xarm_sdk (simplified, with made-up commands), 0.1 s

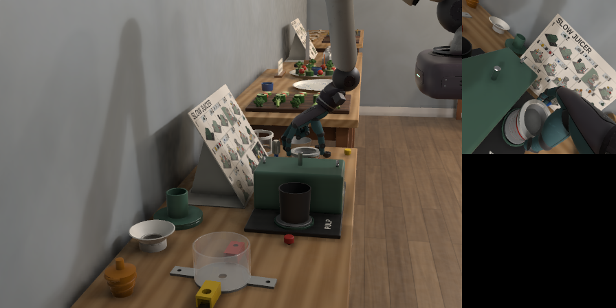R 441 -77 121, -1 1 -100, 99 16 -1, 79, tips 14 -1 125, 24 93 126, 6 93 126, -10 43 56, -22 42 51. Base. Camera 275 1449 603, 23 -92 -30, -97 -24 -3
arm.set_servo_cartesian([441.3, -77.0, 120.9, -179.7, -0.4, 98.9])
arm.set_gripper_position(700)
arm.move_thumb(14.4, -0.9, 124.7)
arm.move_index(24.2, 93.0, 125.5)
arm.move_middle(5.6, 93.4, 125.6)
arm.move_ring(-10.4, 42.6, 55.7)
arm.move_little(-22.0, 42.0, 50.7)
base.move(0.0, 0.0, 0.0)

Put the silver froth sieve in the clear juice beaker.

arm.set_servo_cartesian([441.3, -77.0, 113.5, -179.8, -0.3, 99.0])
arm.set_gripper_position(569)
arm.move_thumb(14.6, 13.1, 125.8)
arm.move_index(23.8, 86.2, 126.4)
arm.move_middle(5.3, 85.5, 125.5)
arm.move_ring(-10.6, 42.9, 55.5)
arm.move_little(-21.5, 42.0, 50.6)
